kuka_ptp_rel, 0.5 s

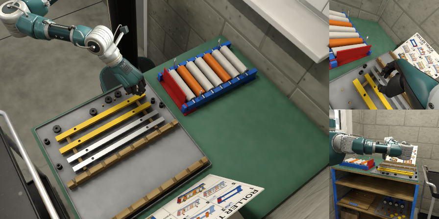R joints 82 64 -77 111 80 -59 16, 543 -168 147, 2 3 -100, 83 56 4, 24, tips 15 27 125, 24 66 125, 7 66 125, -10 40 66, -21 39 60. Torso joints 638. Base. Camera 1122 -354 1013, -45 25 -86, 40 91 5

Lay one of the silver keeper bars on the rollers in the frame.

PTP_REL {A1 -0.36, A2 -0.14, A3 -0.77, A4 -12.34, A5 -7.32, A6 1.06, A7 7.71}
SET_torso({t1 -3.4})
